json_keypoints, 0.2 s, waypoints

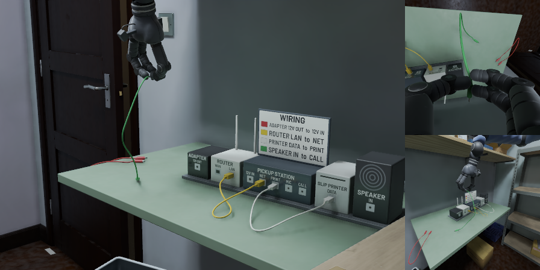R 658 -35 316, 23 24 -94, -11 97 22, 0, tips 0 -14 159, 15 5 159, -15 9 160. Base. Camera -67 -1240 474, 58 78 -22, 80 -60 0
{"arm": {"points": [629.4, -63.9, 428.8, 658.7, -44.4, 313.6, 656.4, -25.0, 318.1], "thumb": [0.0, -14.2, 158.9], "index": [15.2, 5.0, 159.4], "middle": [-15.2, 8.9, 160.0]}, "base": [0.0, 0.0, 0.000]}

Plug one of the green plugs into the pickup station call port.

{"arm": {"points": [629.1, -76.2, 443.1, 658.8, -55.7, 328.2, 656.5, -36.4, 332.8], "thumb": [0.0, -9.1, 155.9], "index": [15.2, 2.1, 157.6], "middle": [-15.2, 4.1, 157.9]}, "base": [0.0, 0.0, 0.001]}
